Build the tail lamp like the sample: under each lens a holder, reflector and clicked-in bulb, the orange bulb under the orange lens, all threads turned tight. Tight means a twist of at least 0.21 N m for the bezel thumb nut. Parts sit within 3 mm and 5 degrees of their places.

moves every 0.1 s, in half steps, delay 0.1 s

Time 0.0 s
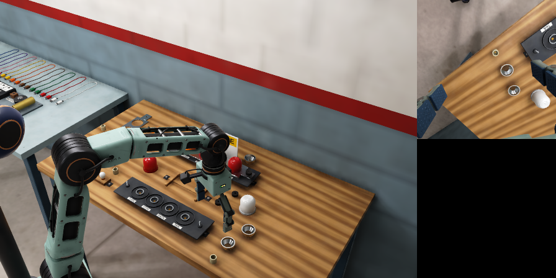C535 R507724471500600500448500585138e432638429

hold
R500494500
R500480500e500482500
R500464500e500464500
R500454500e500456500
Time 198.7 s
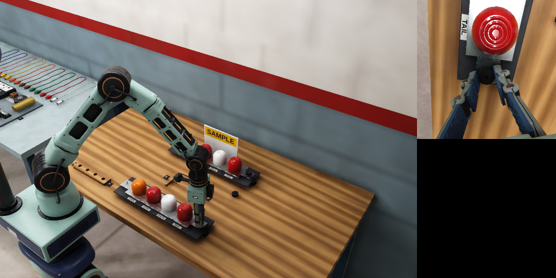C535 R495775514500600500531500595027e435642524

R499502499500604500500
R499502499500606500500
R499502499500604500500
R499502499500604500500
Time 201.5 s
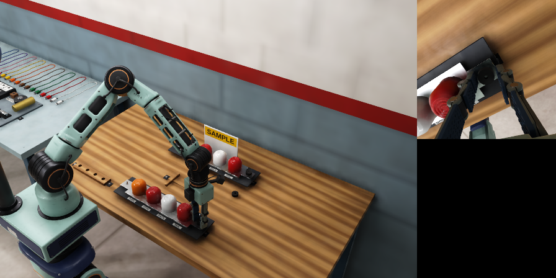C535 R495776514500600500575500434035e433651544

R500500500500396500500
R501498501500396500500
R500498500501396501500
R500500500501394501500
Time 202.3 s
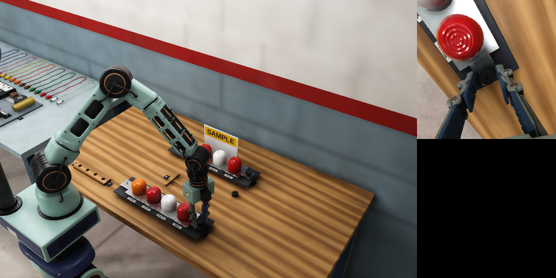C535 R494776514500600500571500570035e435643529

R500500500501396501500
R500500500501398501500
R500500500500396500500
R500500500500394500500
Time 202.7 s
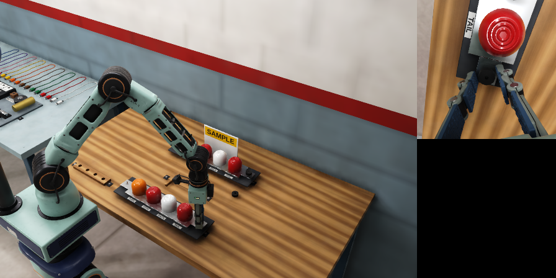C535 R495776514500600500500500600035e435641521

R500500500500394500500
R500500500500396500500
R500500500500396500500e503498470
R500500500500398500500
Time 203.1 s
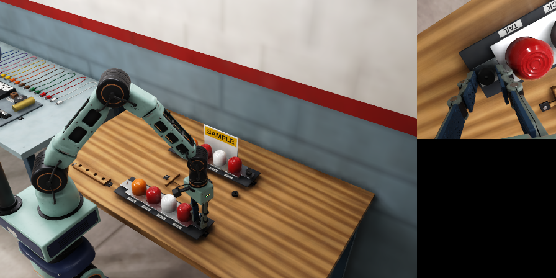C535 R495776513500600500427500568035e436640513

R501500501500396500500
R500500500501396501500
R500500500501394501500
R500500500500396500500
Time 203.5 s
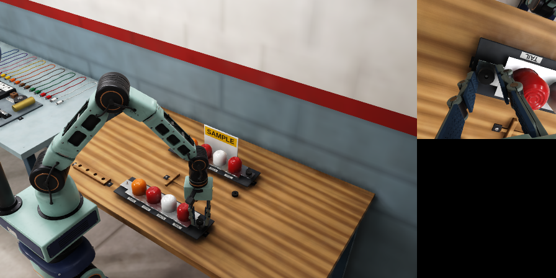C535 R495776513500600500401500486035e437640503

R499500501500396500500
R499500501500396500500
R500500500501396499500
R500500500501396499500
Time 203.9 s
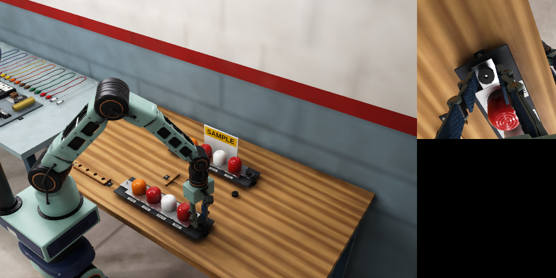C535 R495776514500600500441500420035e438641496

R500500500500394500500
R500500500500396500500
R500500500500400500500e506520438
R500500500500436500500
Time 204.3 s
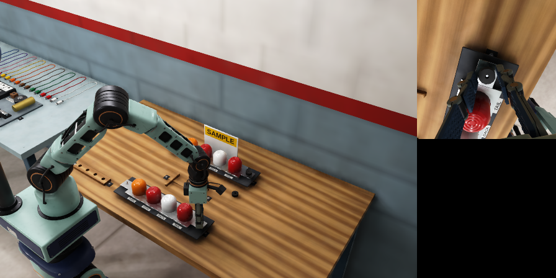C535 R495776514500600500516500401035e439644486

R501500499501478499500
hold
R499500501500500500485
R500500500
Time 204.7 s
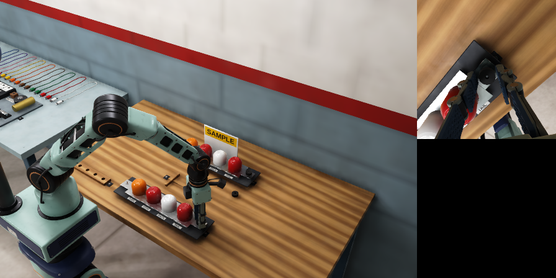C535 R495776514501600500535500406035e439645483

hold
hold
hold
R500500503501500501492
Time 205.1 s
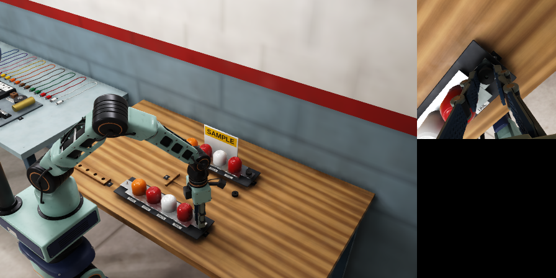C535 R495776513500600500535499406027e439645483

R500500503501506501500e503504492
R500500503501540501500e502504490
R500500503501582501500
R500500503500602500500
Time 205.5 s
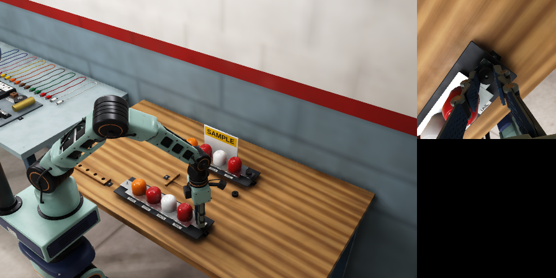C535 R495776513500600500514500401027e439645484

R500500503500604500500
R499500501500606500500
R499500501500608500500
R499500501500606500500
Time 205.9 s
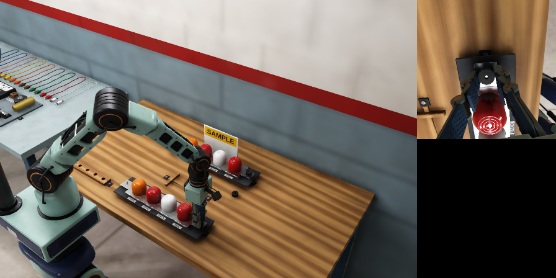C535 R495776513500600500439500421027e438642492

R499500501500604500500
R499500501500606500500
R499500501500606500500
R499502501500604500500
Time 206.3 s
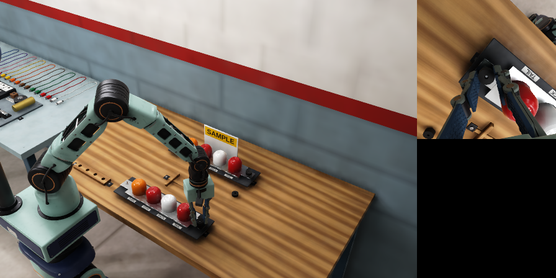C535 R495776513500600500402500479027e438641498

R500502500500604500500
R500502500500606500500
R500502500500606500500
R500502500500604500500
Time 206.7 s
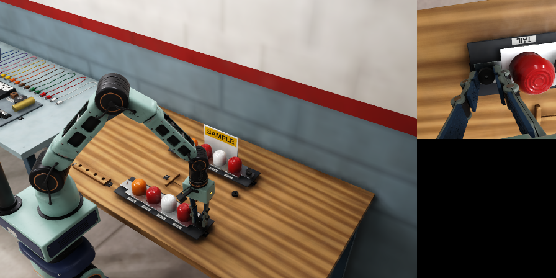C535 R495776513500600500417500555027e437640506

R500502500500604500500
R500502500500604500500
R500502500500604500500
R500502500500604500500
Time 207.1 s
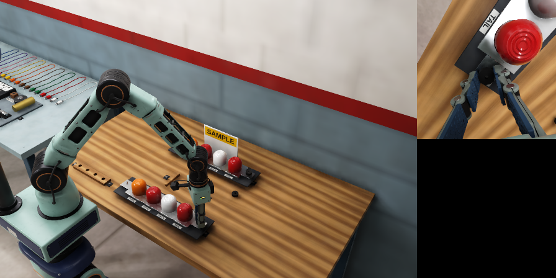C535 R495776514500600500491500600027e436640516

R499502499500606500500e498506528
R499502499500604500500
R499502499500604500500
R499502499500606500500
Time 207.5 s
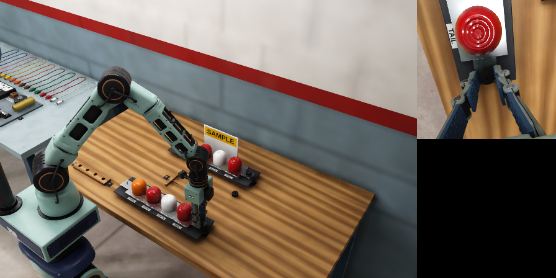C535 R495776514500600500557500582027e435641521

R499502499500606500500
R499502499500604500500
R499502499500606500500
R499502499500606500500
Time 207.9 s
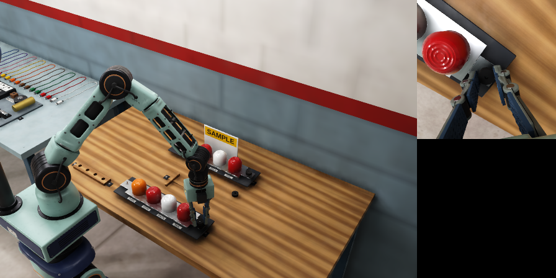C535 R495776514500600500599500516027e435644529

R499502499500602500500
R499502499500606500500
R499502499499606501500
R499502499499604501500
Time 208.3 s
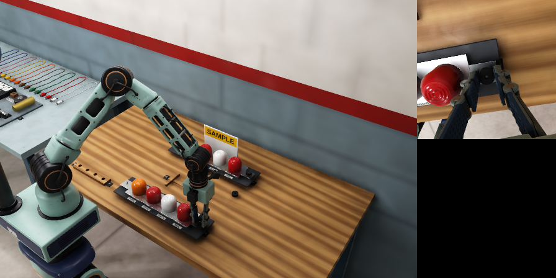C535 R495776514500600501574500432027e434648539

R499502499499606501500
R499502499499606501500e499532547
R499502499499600501500
R500502497499564501500
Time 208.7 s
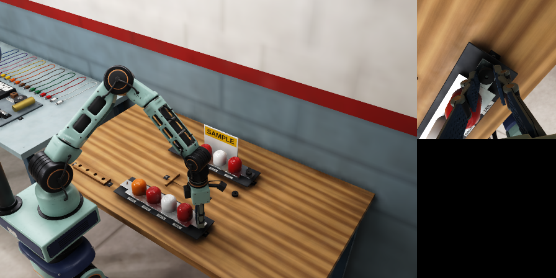C535 R495776514500600501513500401027e433652546

hold
R500502497500504500500
hold
hold
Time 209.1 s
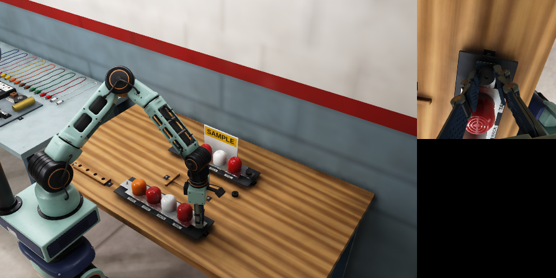C535 R495776514500600501484501401027e433654549

R500502497500498500510
R500502497500498500508
hold
hold
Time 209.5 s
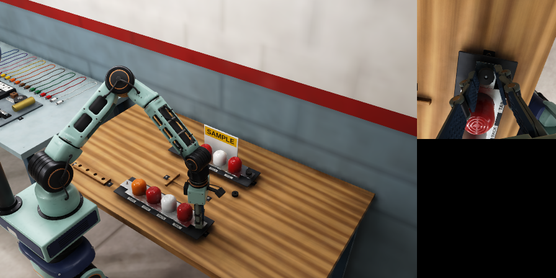C535 R495776513500600500484500401035e433654549

R499500501500494500500
R499500501500460500500
R500500500500420500500
R501500499500400500500
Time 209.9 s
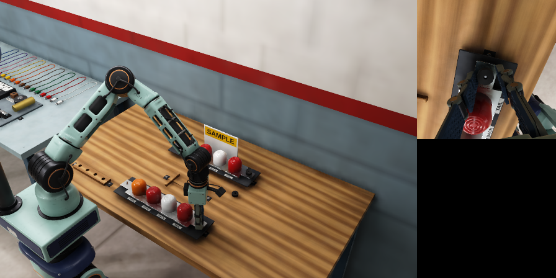C535 R494776514500600500497500400035e433653548

R500500500500396500500
R501498501500396500500
R500498500500396500500
R500500500500394500500
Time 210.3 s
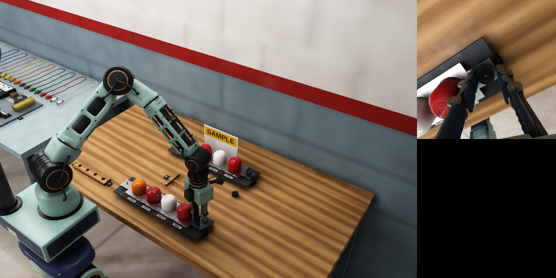C535 R495776513500600500568500427035e434649540

R500500500500396500500
R499500501500396500500
R500500500500396500500
R500500500500396500500
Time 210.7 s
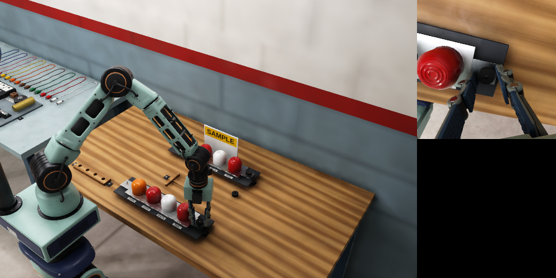C535 R495776514500600500600500498035e434645532

R501500501501396501500
R500500500501394501500
R500500500500396500500
R500500500500396500500
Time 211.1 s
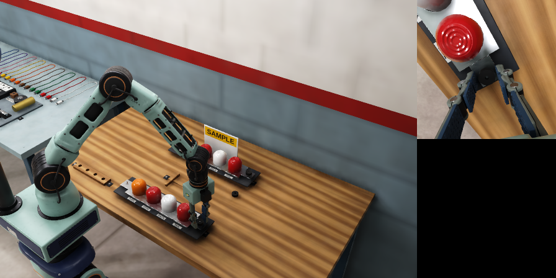C535 R495776514500600500571500570035e435642523

R500500500500396500500
R500500500500396500500
R499500501501396501500
R500498500501396501500
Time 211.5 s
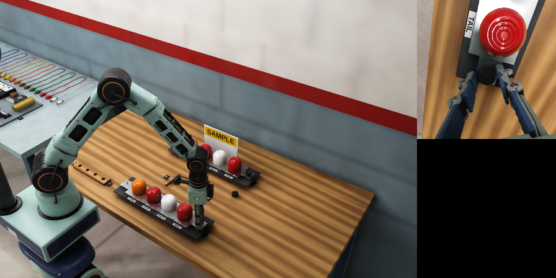C535 R495776513500600500499500600035e436641516

R500498500500396500500
R500500500500394500500
R500502500500394500500
R500502500500396500500
